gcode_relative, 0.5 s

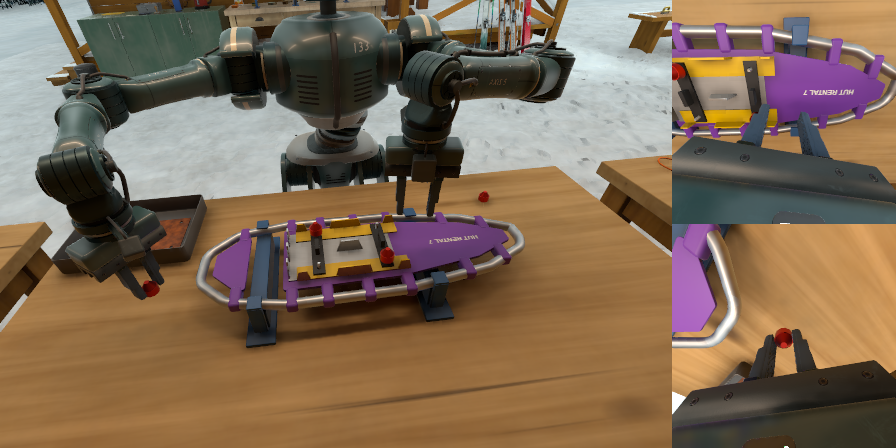R 536 -361 96, 1 1 -100, 82 -57 0, 23. L 482 97 160, 1 0 -100, 24 97 0, 40. Base. Camera 917 -70 501, -77 5 -64, 10 99 -4

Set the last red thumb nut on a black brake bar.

T1 G91 G1 X-3.3 Y90.8 Z29.1 A-0.3 B-0.1 C54.1 S0.1
T2 G91 G1 X-69.7 Y89.2 Z-19.9 A0.3 B0.1 C53.8 S39.7
